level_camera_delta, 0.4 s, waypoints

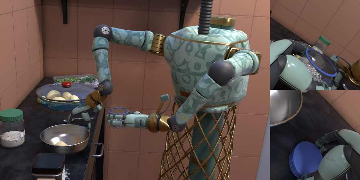R -183 546 1136, 0 100 0, -97 0 25, 56, tips 12 5 104, 18 75 105, 4 73 105. L -27 430 1017, -57 17 80, 81 0 58, 61, tips 12 -9 104, 17 -84 105, 3 -83 105. Camera 559, 2 31 95, 100 -6 0

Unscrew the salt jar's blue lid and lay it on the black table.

R500500501500500500488t500499500i499501500m500501500 L501500499500500500486t503465491i499517502m500516499
